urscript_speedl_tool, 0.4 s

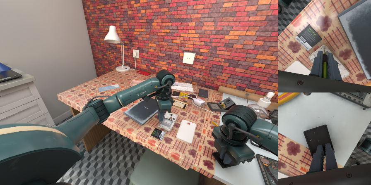R 320 429 243, 21 98 2, 12 0 -99, 7. L 106 395 426, 0 100 -1, -9 1 100, 11. Base. Head 35 30. Camera 455, 0 51 86, 100 0 0

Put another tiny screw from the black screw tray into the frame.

speedl(in_tool([-0.005, 0.000, 0.018, 0.00, -0.01, 0.01]), a=5) # right
rq_move(235) # right
speedl(in_tool([-0.001, 0.000, 0.007, 0.00, 0.00, 0.00]), a=5) # left
rq_move(255) # left
set_base([0.000, 0.000, 0.000])
set_head([0.00, 0.00])
